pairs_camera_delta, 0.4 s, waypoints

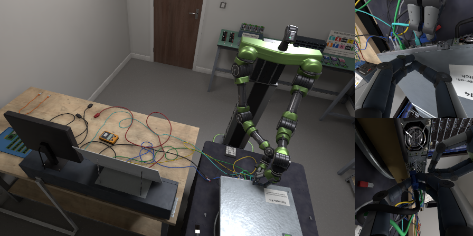R 515 411 1354, -60 51 -62, 9 -73 -68, 7, tips 0 -11 144, 12 13 147, -12 13 146. L 488 405 1281, -61 52 60, 65 76 -1, 0, tips 0 3 141, 12 -7 146, -12 -4 147. Base. Camera 2107, 8 -70 -70

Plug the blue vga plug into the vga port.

R: position x=+0 y=+3 z=+1 rotation rx=-4.2 ry=-0.6 rz=+0.5 grip=-7 thumb thumb_x=+0 thumb_y=+28 thumb_z=-17 index index_x=+0 index_y=-24 index_z=-12 middle middle_x=+0 middle_y=-23 middle_z=-11 | L: position x=+0 y=+0 z=+0 thumb thumb_x=+0 thumb_y=-16 thumb_z=-10 index index_x=+0 index_y=+14 index_z=-8 middle middle_x=+0 middle_y=+14 middle_z=-9 | base forward=+0 left=+0 turn_left=+0.0
